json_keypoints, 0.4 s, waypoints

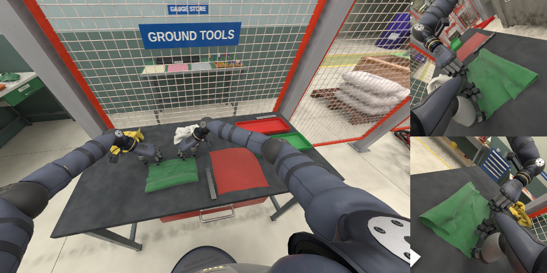R 581 -48 874, 0 2 -100, -3 100 2, 28, tips 15 25 125, 21 68 126, 4 68 126, -12 69 122, -28 71 109. L 589 138 875, 0 -3 -100, 16 99 -3, 27, tips 15 -26 124, 21 -68 126, 4 -68 125, -13 -68 122, -28 -70 110. Base. Head -15 45. Camera 128 -21 1479, 68 -18 -71, -26 -97 0
{"right": {"points": [581.2, -49.9, 994.4, 581.7, -71.8, 874.1, 580.4, -24.1, 874.8], "thumb": [15.0, 25.3, 124.8], "index": [21.0, 68.1, 125.6], "middle": [3.9, 67.9, 125.5], "ring": [-12.4, 68.5, 121.9], "little": [-27.6, 70.5, 108.8]}, "left": {"points": [589.3, 141.1, 994.9, 593.0, 161.2, 874.3, 585.2, 114.5, 875.6], "thumb": [15.2, -25.6, 124.3], "index": [20.9, -67.7, 125.5], "middle": [3.7, -68.3, 125.1], "ring": [-12.6, -68.3, 122.0], "little": [-27.8, -70.3, 109.5]}, "base": [0.0, 0.0, 0.000], "head": [-0.260, 0.786]}

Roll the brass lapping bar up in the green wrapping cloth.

{"right": {"points": [578.6, -50.8, 986.6, 579.0, -72.9, 866.2, 577.8, -24.9, 867.0], "thumb": [14.9, 25.4, 124.8], "index": [21.1, 68.4, 125.7], "middle": [3.9, 68.3, 125.7], "ring": [-12.3, 68.4, 122.1], "little": [-28.1, 70.7, 109.0]}, "left": {"points": [592.0, 139.7, 986.8, 595.7, 160.4, 866.3, 587.9, 113.1, 867.5], "index": [21.0, -67.8, 125.0], "middle": [3.6, -69.1, 125.2], "ring": [-12.7, -68.4, 122.0], "little": [-27.8, -70.5, 109.5]}, "head": [-0.259, 0.787]}
